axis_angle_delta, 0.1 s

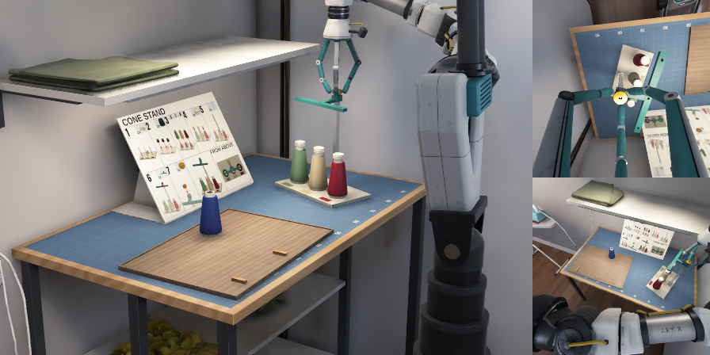R 493 -601 296, 0 0 -100, 69 72 0, 34, tips 0 -23 199, 20 11 199, -21 12 200. Camera -316 1637 772, 40 -87 -30, -91 -42 0

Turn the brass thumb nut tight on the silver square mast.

position: 0.0 0.0 0.0; rotation: 0.01 -0.01 1.00 37.5; gripper: 3.5; thumb: 0.0 0.0 0.0; index: 0.0 0.0 0.0; middle: 0.0 0.0 0.0
